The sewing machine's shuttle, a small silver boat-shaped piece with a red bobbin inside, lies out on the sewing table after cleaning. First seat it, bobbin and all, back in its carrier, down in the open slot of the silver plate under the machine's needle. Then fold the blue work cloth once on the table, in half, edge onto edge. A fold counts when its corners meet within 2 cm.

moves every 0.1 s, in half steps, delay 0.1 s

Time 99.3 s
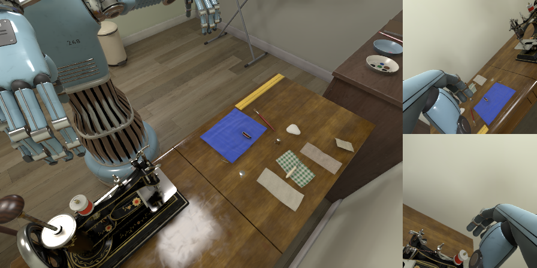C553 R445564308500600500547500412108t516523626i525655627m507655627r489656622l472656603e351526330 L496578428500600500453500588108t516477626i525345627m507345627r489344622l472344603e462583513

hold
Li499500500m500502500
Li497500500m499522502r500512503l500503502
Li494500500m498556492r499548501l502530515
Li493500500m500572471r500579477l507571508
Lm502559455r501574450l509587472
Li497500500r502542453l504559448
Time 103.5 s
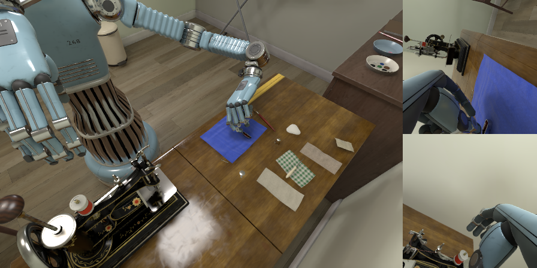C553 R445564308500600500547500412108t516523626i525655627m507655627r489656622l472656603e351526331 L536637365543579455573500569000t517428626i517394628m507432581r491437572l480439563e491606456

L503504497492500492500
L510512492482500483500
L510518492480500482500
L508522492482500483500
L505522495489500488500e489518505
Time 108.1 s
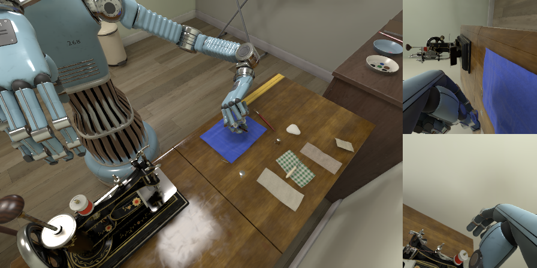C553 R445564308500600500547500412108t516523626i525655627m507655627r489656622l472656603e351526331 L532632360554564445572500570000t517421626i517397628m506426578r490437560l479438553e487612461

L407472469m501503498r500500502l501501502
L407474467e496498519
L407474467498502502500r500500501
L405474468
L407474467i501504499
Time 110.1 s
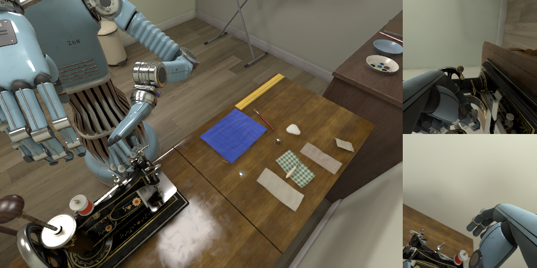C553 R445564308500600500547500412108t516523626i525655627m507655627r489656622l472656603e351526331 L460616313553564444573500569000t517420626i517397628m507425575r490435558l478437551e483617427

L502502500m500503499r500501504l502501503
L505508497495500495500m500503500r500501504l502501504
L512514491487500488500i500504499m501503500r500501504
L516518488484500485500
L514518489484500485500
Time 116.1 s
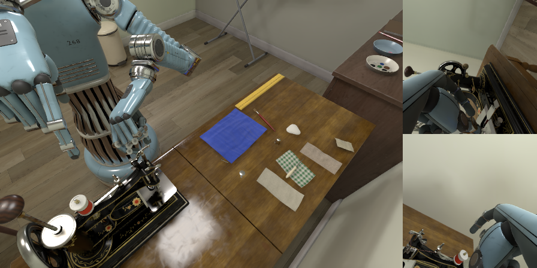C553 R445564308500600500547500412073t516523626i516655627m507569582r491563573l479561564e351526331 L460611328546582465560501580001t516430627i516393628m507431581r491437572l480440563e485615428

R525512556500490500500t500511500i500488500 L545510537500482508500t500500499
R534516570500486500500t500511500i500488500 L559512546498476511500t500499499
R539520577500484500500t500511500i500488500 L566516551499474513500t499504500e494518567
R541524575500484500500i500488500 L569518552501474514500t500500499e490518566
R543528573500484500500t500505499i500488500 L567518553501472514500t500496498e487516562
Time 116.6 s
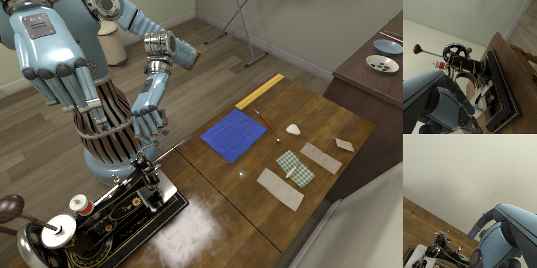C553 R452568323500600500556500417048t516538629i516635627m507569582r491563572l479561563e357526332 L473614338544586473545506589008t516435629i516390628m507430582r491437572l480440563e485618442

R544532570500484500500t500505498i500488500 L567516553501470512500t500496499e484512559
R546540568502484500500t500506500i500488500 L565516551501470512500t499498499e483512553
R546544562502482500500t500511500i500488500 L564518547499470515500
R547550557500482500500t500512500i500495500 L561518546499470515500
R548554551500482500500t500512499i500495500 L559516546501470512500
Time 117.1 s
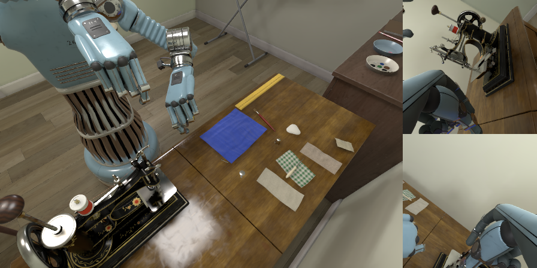C553 R465578341500600500568500427029t516547628i516616627m507569582r491563572l479561563e370529335 L491619353537591483518511598007t517434627i516389628m507430581r491437572l480440563e480622458

R547556547500482498500t500512499i500496500 L557518545501472512500
R548560541500484498500t500512499 L557518543501472514500
R549564534502486500500t499501500m500499499r500500499 L555518543501470514500
R548568530502486500500t499501500i500497500m500499496r500500497l501500497 L557518543501470514500e483512516
R546570525500486498500t499504499i500499500m500499500r499500500l501500500 L559520544499470515500t500499500e483512514
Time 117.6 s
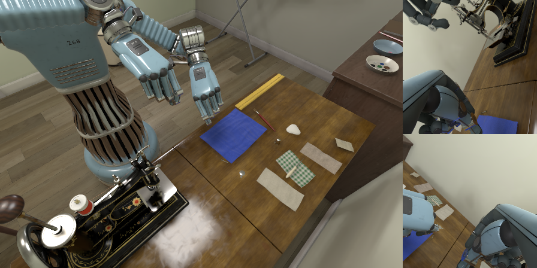C553 R478594354499600500579501438011t517563627i516611627m507570582r491563572l479561563e383538338 L507624365527596492489511599007t517434627i516389628m507430581r491437572l480440563e475624466

R547572518500488498500t499504499r500500501 L561522546499470513500m500501500e485510516
R548574514500488498500t499504499i500501500 L562526548501472512500e487508515
R545576509500488498500t499501500i500499500 L559526546501472514500
R544576505500488498500t499501500i500498500m501499497r500500497l500500497 L555526543501470514500
R543578501500488498500i500499500m500499500r499500500l501500500 L550526540501470512500
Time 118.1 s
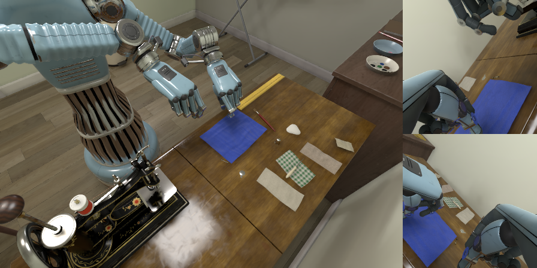C553 R491614359499600500586501448008t517565627i516610627m507569581r491563572l480561563e394551342 L523631378515599498461508592007t517433627i516389628m507430581r491437572l480440563e472627470

R543578499500490498500t499503500i500498500m500499498r499500498l501500498 L545524535501472512500
R542576495500490498500i500501500m500500501r500500502l501500501 L540524532499472513500
R538568494500490498500 L535522527499474513500m499500500
R527554494500492498500 L527516519500480510500
R517536494 L517510511501486506500
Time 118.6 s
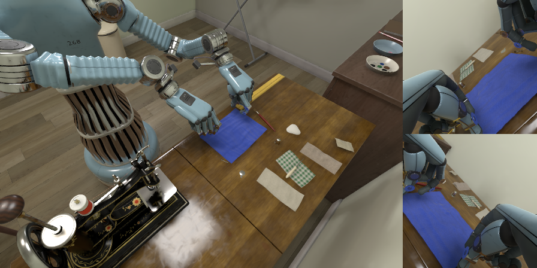C553 R503635359499600500591501458005t517568627i516609627m507569581r491562571l480561562e401567348 L534638388502600499438502578007t517433627i516389628m506430581r491437572l480440563e470628470

R507516494t500500499 L506504507m500501500
R502502498
hold
hold
hold
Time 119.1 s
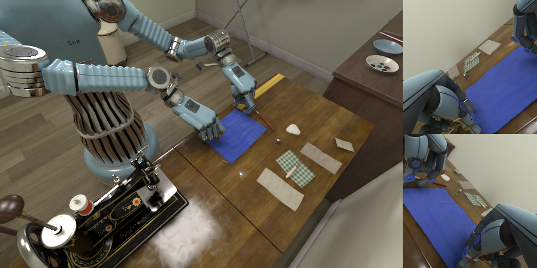C553 R506640359500600500591500459006t517568626i516610627m507570581r491563572l480561562e402571350 L537640390499600500433500574007t517433627i516389628m506430581r491437572l480440563e470628469

R500510498m499500500 L500510498t499499500m501501500
R500522500 L500520498
R500522500 L500522500
R498514500 L500514500
R498506500 L500506500
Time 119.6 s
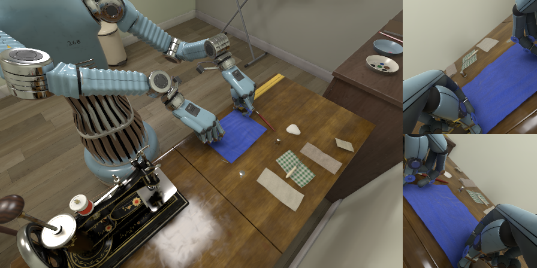C553 R506644358500600500591500459005t517568626i517610627m506570581r491563572l480561562e403573350 L537644389499600500433500574006t517433627i516389628m507431581r491437572l480440563e469629469

Rm500499500
Rt499500500m501499500
L498502500
Rt499501502i500495500 Lt499497501i500505500
Rt499504500 Lt499493499
R500504500t499506499 Lt499494499i500505500
R500506500t499504499i500495500 L500504500i501505500
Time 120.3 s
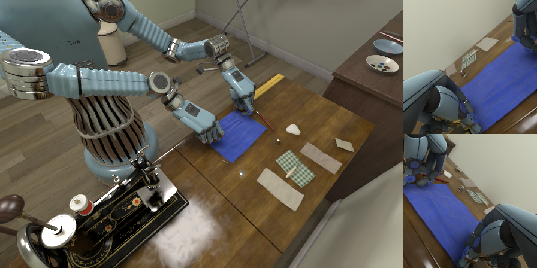C553 R506644358500600500591500459001t517570627i516607627m507569581r491563572l480561562e403573350 L537644389500600500433500574001t517429627i516393627m507431581r491437572l480440563e468630469

R498506500
L500506500i500505500
R498508500i501496501
L498506500t499502502i500504501
Rt498498502i500496501 Lt499503502i501504501
Rt499497501i499500500 Li501504501
Rt499499500i500497499m500500498r499500498l500500499 L500510500i500505500
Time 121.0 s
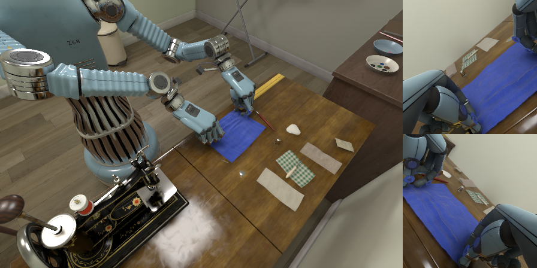C553 R506644358501600499591499459000t517573627i517605627m507568582r491563572l480561562e403574351 L537644389500600500433500574000t518427628i517397628m507433582r491437572l480440563e468630469

Rt499506497i501490498m501499496r500499496l501500496 Li500506500
Rt499507497i502489498m501499496 L500510500t498503500
R502502500i501491499m501499496r500500496l501500496 L502502500i501506500
Rm501499496r500500496l501500497 Li501506499
Rm501499496r499500496l501500497
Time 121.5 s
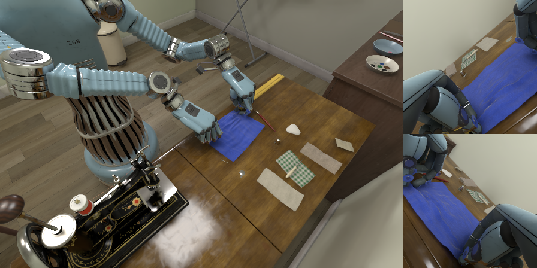C553 R506644358500600500591500459000t519578625i518595626m507567581r491562568l480561558e403573350 L537644389499600500433499574000t518428628i518402628m507433582r491437572l480440563e469630469

Rt498503499r499500496l500500497 Li500505500
Rm501499496r499500496l500500497 Li500505500
Rr500500496l500500497 Lt499493498i500502499m500499499r500500499l501500499
Rr500501497l500501497 Lt499490497i501504498m500500497r500500497l501500497
Lt499489497i501505498m500501496r500501496l501500496
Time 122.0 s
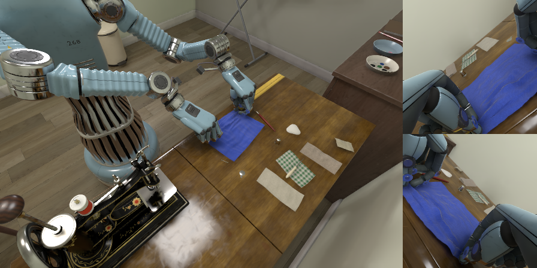C553 R506644358500600500591500459000t519579625i518595626m507567580r491561562l479561554e403573350 L537644389499600500433500574000t518429628i518408628m507432581r491437571l480440563e469630469

Rr499502498l500501498 Lm500501496r499500496
Lm501501496r499500496l501500496
Rr499502499 Lm501501496r499500496
Rr500502499 Lr500500496l501500497
Lm500501496r500500496l500500497
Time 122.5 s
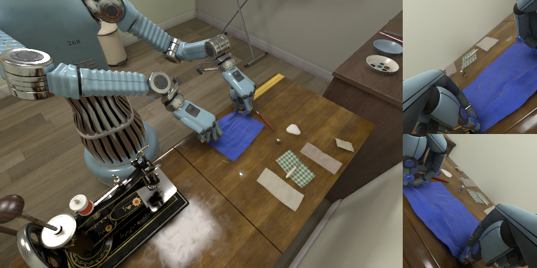C553 R506644358500600500591500459000t519579625i518595626m507567580r490563559l478562551e403573351 L537644390499600500433500574000t518424627i519408627m507430580r491438565l479439557e469630469

Lr500500496l500500497
Ll500500497
Lm501501496r499499497l500499497
hold
Lr499498498l500499498
R497494503 L496494501m500501496
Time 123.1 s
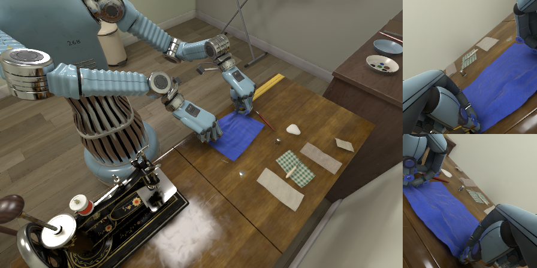C553 R506644358500600500591500459000t519579625i518595626m507567580r491564558l478562551e403573351 L537644389499600500433500574000t518424627i519408627m507430579r490438559l478438552e469630469

R495484505 L493486506500500498500r500498499
R492480508 L490482508
R486484511 L488484511m501501496
R490492508 L492490508
hold
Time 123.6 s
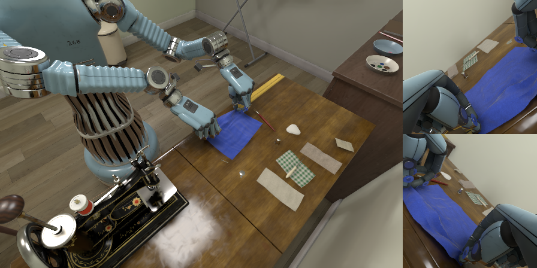C553 R504641360500600500591500459000t519579625i518595626m507567580r491564558l478562551e402571349 L535641391500600500433500574000t518424627i519408627m507430578r491436558l478438551e468629471

Lm500501496
hold
hold
R483498516 L485498516m501501496
R470496529 L472498529
R475488526502498502500 L473490526502500502500m500501496
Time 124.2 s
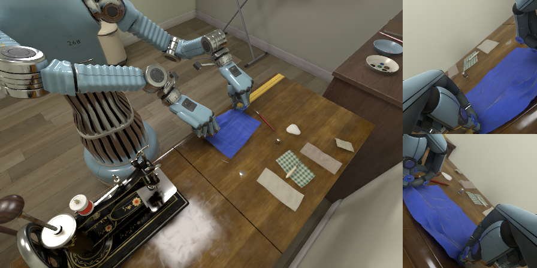C553 R502641362500600500591500459000t519579625i518595626m507567580r491564558l478562551e401570348 L534641393500600500433500574000t518424627i519408627m507430577r491436558l478438551e467629473

R488482513505498505500 L486482511505500505500m500501496
R510478488508500508500 L508478490508500508500
R527476472508500510500 L527474472508500508500m500501496
R532476468510500508500 L532476468508500508500
R527480474508500507500 L527482474508500507500m500501496
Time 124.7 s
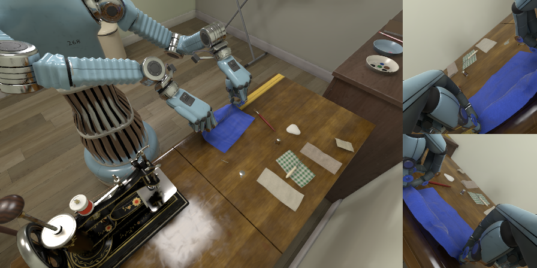C553 R502636362495600505591507460000t519579625i518595626m507567580r491564558l478562551e401566348 L533636393495600505433493574000t518424627i519408627m507429574r491436558l478438551e472625472

R515488486 L513488485m500500496
hold
R498500500500500498500 Lm500500496
R498500498 L500500500
Lm501501497
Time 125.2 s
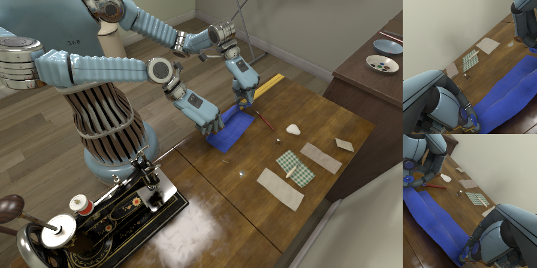C553 R505633359492599508591511460000t519579625i518595626m507567580r491564558l478562551e403566350 L536634390492599508433489574000t517424627i519408627m507429570r491436558l478438551e478621467

hold
Lm500502498
Lm500502498
hold
hold
hold
hold
hold
hold
L498498500
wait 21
R512504489510500498500 L507504494506496509500
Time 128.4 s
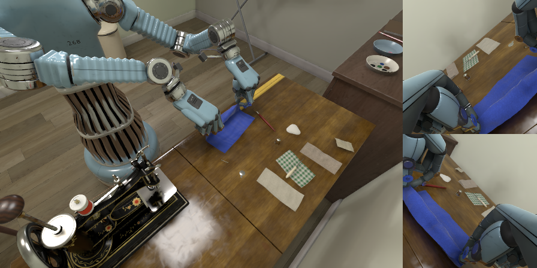C553 R505633359492599508591510460000t519579625i518595626m507567580r491564558l478562551e403566350 L536634390492599508433489574000t517424627i519408627m507429569r491436558l478438551e478621467

R525510476518500496500 L516510490514492517500
R530516469521498495500 L522512487519490520500
R528516471521498495500 L520512487517490521500
R523514476515500495500 L518512490511492514500
R520516481 L516516490508496507500
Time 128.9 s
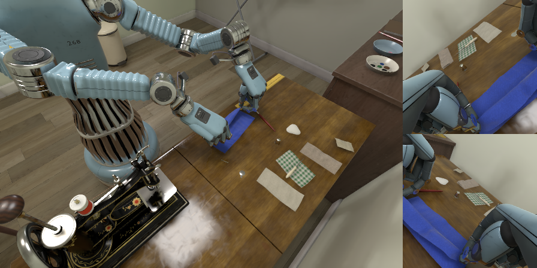C553 R512637353495597525592514463000t519579625i518595626m507567580r491564558l478562551e404574353 L540637388475595519432469566000t517424627i519408627m507429569r491436558l478438551e485615459

R519516486 L514518489
R514516489 L514518489
R507510494 L509512494
R502502498
hold
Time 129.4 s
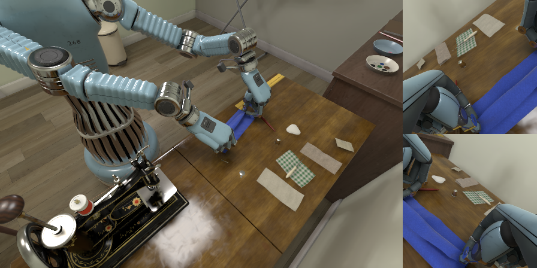C553 R516640350496597526592514463000t519579625i518595626m507567580r491564558l478562551e409579362 L544641386473594522432466565000t517424627i519408627m507429569r491436558l478438551e487614454

hold
hold
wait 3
R498498500
hold
hold
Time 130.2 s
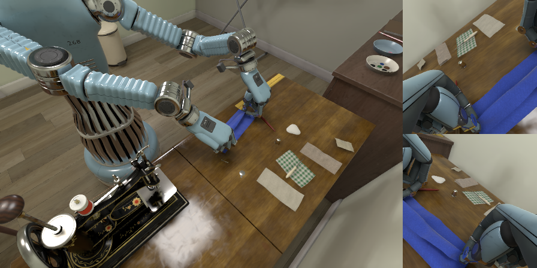C553 R516640350496597525592514463000t519579625i518595626m507567580r491564558l478562551e409579361 L544641386474594521432466565000t517424627i519408627m507429569r491436558l478438551e487614454

hold
Rt498502500i500499500m500499497r499500501l501500501 Lt499495498i500503499m500502499r499499501l501500501
Rt497495502i499505501m500500498r500500502l501500502 Lt499498499i499495500m500500502r499499504l501500502
Rt497490501i498513501m500501500r500499507l501499506 Lt499505501i498485501m500501507r500501511l501500506
Rt498493500i498514501m500501501r500499512l501499506 Lt499507500i498483500m500502512r500500508l501501506
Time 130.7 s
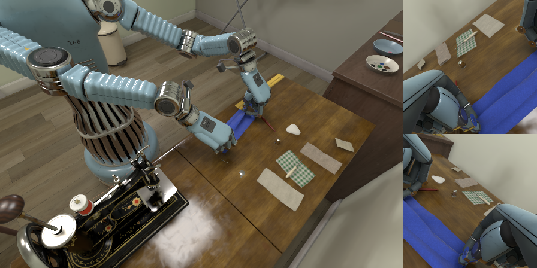C553 R516640350496597525592514463000t518576627i518598627m507568581r490564560l478562552e409579361 L544641386474594521432466565000t517423626i518405627m507429570r490436560l478438553e487614454

Rt498493500 Lt499509501m500503509r500500504
Rl501500502 Lt499506500m500501505r500500503l501500502
Rr500501502l501500502 Lt500502500i500499500m500499503r500500503l501500502
Rl501500502 Lm500499502l501500502
Rt500502499r500500501l501500502 Lr500500502l500500502
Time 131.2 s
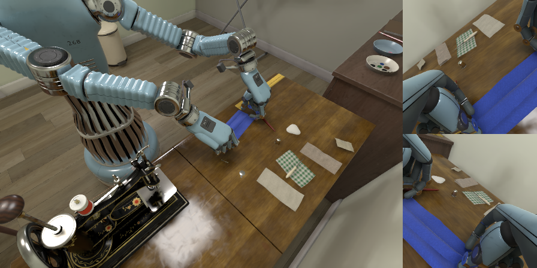C553 R516640350496597525592514463007t516566629i516610627m507569582r491563571l479561559e409579361 L544641386474594521432466565007t516434629i516390627m507430581r490436569l479439559e487614454

Rt500504498l500500502 Lt500494498l501500502
Rt499502499 Lt499498498r500501502
Rl501500502 Lt499499499l501500501
Ll501500501
hold
R503496495498500498500 L503496497498500498500
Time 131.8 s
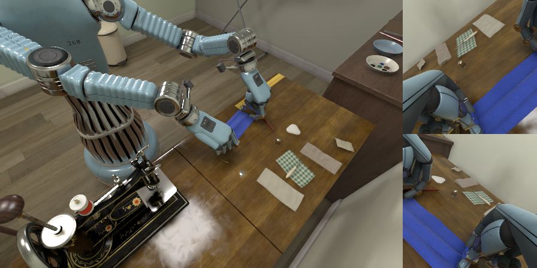C553 R516640350496597525592514463007t517567627i516611627m506570582r491563572l479561562e409579361 L544641386474594521432466565007t517433627i516390627m507430581r491437572l480439562e487614454

R510490488492500493500 L512490487492500493500
R515486484490500490500 L517484482487500488500
R517484482489500488500 L517480482487500487500
R512478489486500491500 L508474490486502485500
R502468500479502498500 L497468503483506479500t500499500m500501500
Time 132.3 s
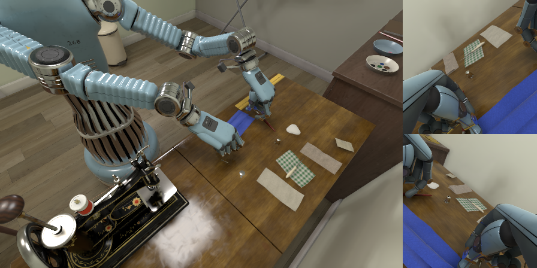C553 R520637346503598518592504462007t517567627i516611627m506570582r491563572l480561562e409579362 L548637382482597513429478567006t517433627i516390627m507430581r491437572l480439562e486615454

R494460510478504503500 L486464511483510477500
R489460517479504507500 L481464516483512477500
R488472513485502505500 L485474514488508484500
R493486506492502502500
hold
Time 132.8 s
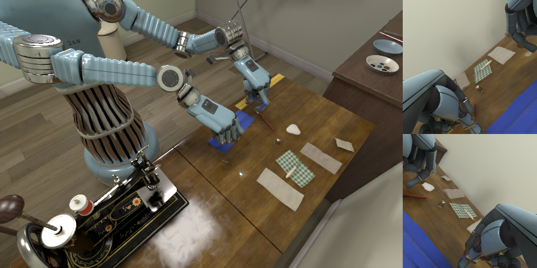C553 R518629348500600500591500460007t517567627i516611627m506570582r491563572l480561562e409569359 L545629384500600500433500574006t517433627i516390627m507430581r491437572l480439562e481620463

Rt500501499 L500500500500500500500
R498500502
L498498500
Rt500501500 Lm499501500
hold
R498500502t500502502i500495500 L496500501498500500500t500498501i500505500
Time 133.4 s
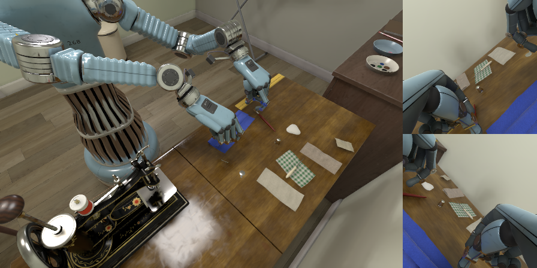C553 R518629348500600500591500459007t517567626i516611627m506570581r491563572l480561562e408569359 L545629384500600500433500574006t517433627i516390627m506430581r491437572l480439562e480620463

R490510510505508493500t500505500 L485510505490496502500t500494499
R480522521509518484500t500506499i500495500 L474522512482490504500t500494499
R475528526510522479500i500495500 L469526515478488503500i500505500m501500500
R475528528510522479500 L467528516478488503500t499497500
R479528525510522479500i500495500 L471528517479486505500
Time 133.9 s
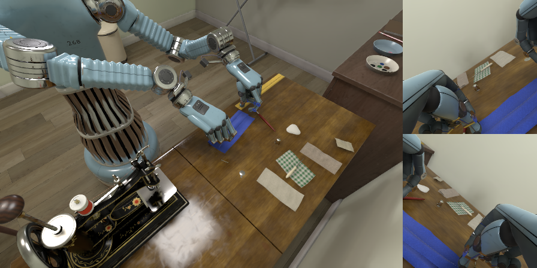C553 R514634353512599505585492448000t518572627i516606627m507569581r491563572l480561562e406569354 L540634386499599487428508569000t518428626i516394627m506431581r491437572l480439562e473627467

R482526522508520482500i501495500 L474528514480488504500i500505500
R487524515506512490500i501495500 L483526508488494503500t499503501m500499500
R493524508t499498502i500495500 L491524504t499506501i501505500
R498522502500500500500t499495501i500495500m499501500 L496522501i500505500
R498518502i501495500 L498518498t498503501i500505500
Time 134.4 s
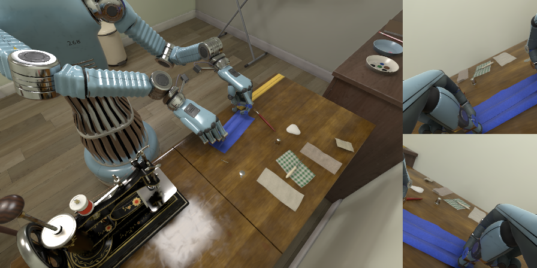C553 R512641357523597508577486438000t518572628i517602628m506568582r491563572l480561562e404576353 L535642388497597475423514562000t518430627i517399627m507432581r491437572l480439562e459636470

R498514500t499497500i501495500 L498514500i501505500
R500512500i500494500 L500510500i501505500
Ri500494500m500501501 Li501505500m499499500
Rt499500500i500494499 L500510500i500501500m499500500
Ri500494499 Lt499497498i500502499m499500498r500500498l500500499
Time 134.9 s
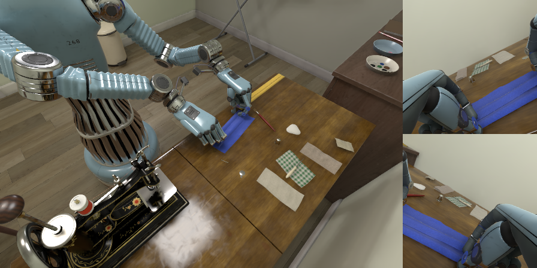C553 R511643358523597508577486438000t517570628i518598628m506568581r491563572l480561562e404577354 L535643387498597475423514562000t517430628i518403628m506431581r491437572l480439562e459636470

Ri500494499m500501501 Lt500497498m499501496r500500496l500500497
Rm501501501 L502508500t500495498i501505499
R500502498i500495500 L502502500t500494498i502507499m499501496r500500496l501500497
R498494498t499500500i500498500 L500492502t500493498i502507498m499500496r500500496l501500497
R500486500t499508498i500498499m500500499r500500498l501500500 L500484502i501506498m500500496r500500496l501500497e503500493
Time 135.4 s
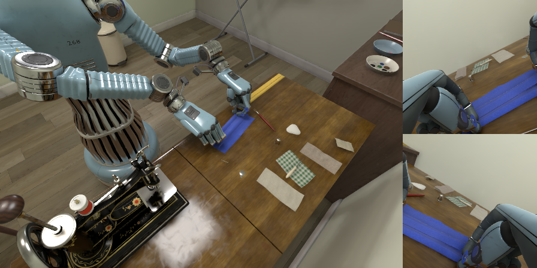C553 R511643357523597508577487438000t517570628i518593628m507569581r491563572l480561562e404577353 L535644387497597475423514562000t517424626i520409626m505432576r491437568l479439558e459636470

R502486498502500500500t499511497i501495498m500499496r500500496l501500497 L502486498502500502500t500498500i500501500m500500496r500500496l501500497e508498490
R503496497502500502500t500512497i502493498m500499496 L505496495t499500501i499499501m500500496r500500496l500500497
R503506497i501494498m500499496r500500496l501500497 L505504495m500501497r499499497
R502510500i500495499m500499496r500500496l501500497 L500510498m500501499l501500500
R500510498t499503499i499500500m500499496l500500497 L498510500m500501501r499499501l501500501
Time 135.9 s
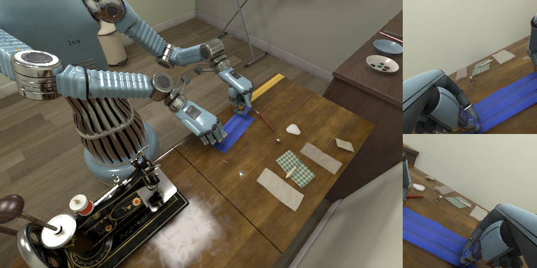C553 R512642357522597509577488438000t518577626i519590626m507571578r491562568l480561559e405576353 L536642387496597476423512562000t517424627i520409627m505431571r491438562l479439554e460636468

R498508498t499502499m500499496r499500496l500500497 L500510500t500502500i500498501m500500509r500499509l501501508
R498504500t499504498i501497499m500499496r499500496l500500497 L500504500t500501500i500501501m500500510l501501508
Rt499498500i500499501m500498505r499501506l501499507 Li500502500m501500508
Ri500499501 Lr500500502
hold
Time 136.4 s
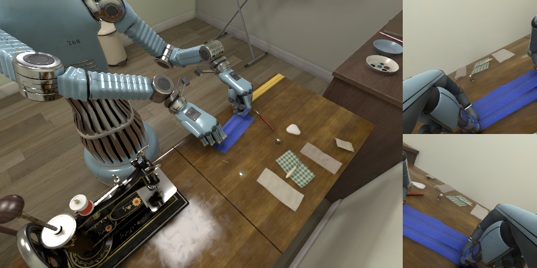C553 R512644357523597509577488438000t517577626i519591627m507570578r491562568l479561559e405578354 L536644387497597476423513562000t517424626i520409628m506432580r491437571l479439562e460636468

Rm500499503
R500502500500500502500t498494502i497517500m500500502 L500504500500500502500t498506501i497483500m501500502
R502502500503500503500t498493502 L500504500503500503500t498507502
R504502499505500505500t498493502i498514499 L502504498503500505500t498507502
R503504497t498494501 L503504497503500505500t498506502
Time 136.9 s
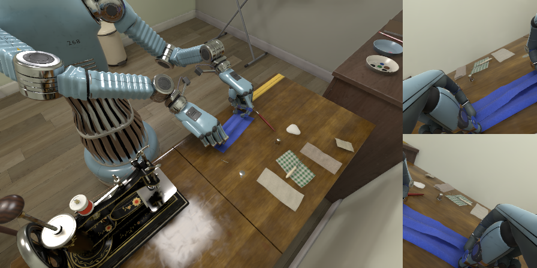C553 R512643357521597510577490437000t517572628i516606628m507570580r490563572l479561563e405577354 L536643387495597477423511563000t517428627i517394628m507431581r491437572l479439562e460636468

R503504497501500504500 L503506497503500503500t498505501
R503504497m500499501 L503506497502500502500
R505506497502500502500m500499501 L505508497502500502500
R505506497 L505508497502500502500t498501500
R503504497t499501500 L503508497
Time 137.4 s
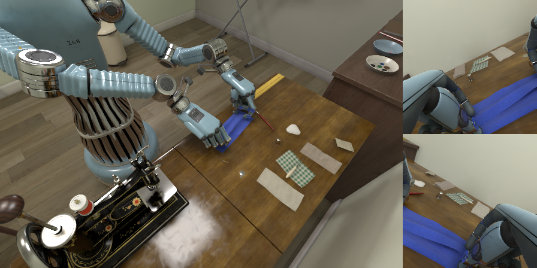C553 R514643356519597512577493437006t516567629i516608627m507570581r490563572l479561563e406577356 L537643386493598479423508563005t517433629i517392628m507431581r491437572l479439562e463635467

Rt498501499 Lt498498499
Rt499503499 Lt497499499
Rt499503498 Lt497498498
Rt499504500i500498500l501500500 Lt497497498
R500500500t500507499i501496499m500498498r500500497l501500498 L500500502t499493498i500505500
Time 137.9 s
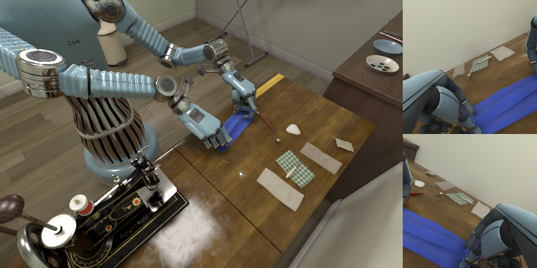C553 R514643355518597512578493437007t516567628i516609627m507571581r490563572l479561563e406577356 L537644385492598479423507563007t516434628i517391628m507429582r491437572l479439562e464634466

R500490500t500509499i501493499m500499496r500499496l501500496 L500490500t500493498
R502484498t500508498i501493499m500499496 L500482500
R502480498m501499496r500500496l501500496 L498478500500500500500i500505500
R500484498500500502500t499504497i500495500m501499496r500500496l501500497 L495484503500500502500t499497500i500505500m500501500
R500496500503498503500t498498499i499498501m501498502r500501504l501500504 L493494506502500502500i500505500
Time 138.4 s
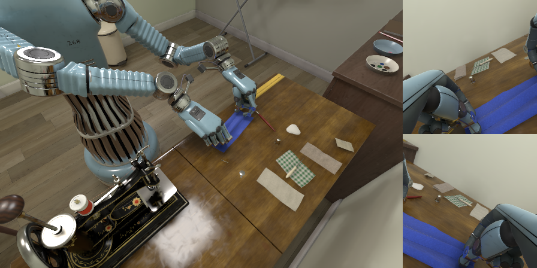C553 R514640355518598512577493437000t518577627i518602626m507570580r491562567l479561558e406575355 L537640386492598480422507563000t517429626i517396628m507430581r491437572l479439562e465633466

Rt498503500i500497502 L495500503502500502500t499502501i501505500
Rt498502501i500496501 Li501505500
Li500506500
Rt498500499i500495499 Li500506500
Rt498505499i500499500m500498501 Lt499500500i500501499
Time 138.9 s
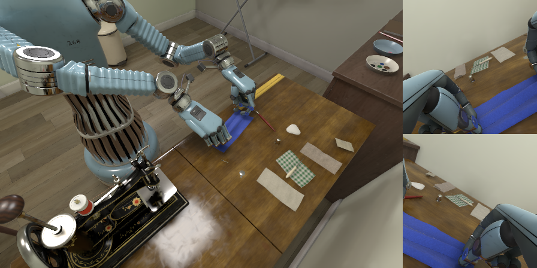C553 R514640355517598514578495438000t518576627i517599628m507571581r491563572l480561562e406575355 L536640386491598481422505563000t517430627i517402628m507432581r491437572l479439562e466633467

Rt498507498i500498499m500497498r500500498l500500499 L498500500t499492499i500503499m500500498r500500498l501500499
R498504500i501498499m499498496r500500496l500500497 L495502503t499490499i501504500m500499500r499500500l501500500
R497508503500500502500m499498496l501500497 L493504506i501504500m499500501
R498508502m499498496r500500496l501500497 L493506506500500502500t499499499
R498506500i501499500r500500497l501500497 L495508503t499491497
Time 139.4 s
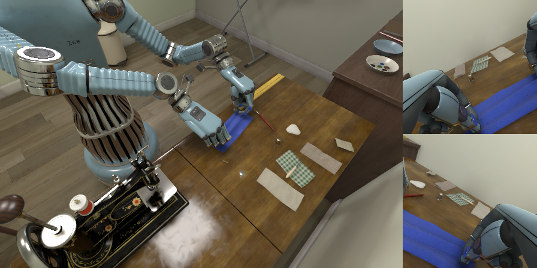C553 R514641356516598514578496438000t517580626i518596627m506571579r491562569l479561559e406575356 L536641387491598481422505563000t517424627i519405628m506429581r490437571l479440562e465633467

R498508500m500498497r499500497 L497510503t499494498i501502499m500502499r500500499l501500499
R498508500m500498497r499501497 L498510500i501502499m500501496r500500497l501500497
R500508500 L500510500r500500496l501500496
R500506498 L500508500m500501496r500500496
Rt499504499i500497500 Lm500501496r500500496l501500497
